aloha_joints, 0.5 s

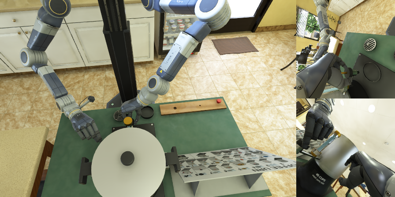R joints 63 42 -107 80 25 19 6, 570 -81 186, 68 41 -61, 40 50 77, 27, tips 15 18 124, 15 76 125, 6 43 74, -10 40 66, -22 39 60. L joints 29 95 -135 88 -7 17 50, 481 53 162, 41 -13 -91, 31 95 1, 18, tips 16 -23 124, 15 -68 125, 7 -44 65, -9 -41 58, -21 -40 52. Torso joints 650. Base. Camera 830 113 807, -59 4 -81, 10 100 -2
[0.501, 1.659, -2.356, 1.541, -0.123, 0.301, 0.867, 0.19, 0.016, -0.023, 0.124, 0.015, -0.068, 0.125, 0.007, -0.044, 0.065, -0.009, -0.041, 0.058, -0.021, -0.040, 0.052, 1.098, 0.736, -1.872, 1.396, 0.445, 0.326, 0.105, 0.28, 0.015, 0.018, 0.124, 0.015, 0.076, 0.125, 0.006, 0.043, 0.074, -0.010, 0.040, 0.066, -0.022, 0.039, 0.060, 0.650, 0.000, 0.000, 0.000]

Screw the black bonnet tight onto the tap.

[0.324, 1.505, -2.205, 0.980, -0.432, 1.243, 0.443, 0.04, 0.016, -0.032, 0.123, 0.016, -0.057, 0.122, 0.007, -0.045, 0.062, -0.010, -0.043, 0.056, -0.021, -0.042, 0.051, 1.101, 0.735, -1.871, 1.403, 0.440, 0.320, 0.108, 0.28, 0.015, 0.017, 0.124, 0.015, 0.076, 0.125, 0.006, 0.043, 0.073, -0.010, 0.040, 0.066, -0.022, 0.040, 0.059, 0.649, 0.000, 0.000, 0.001]
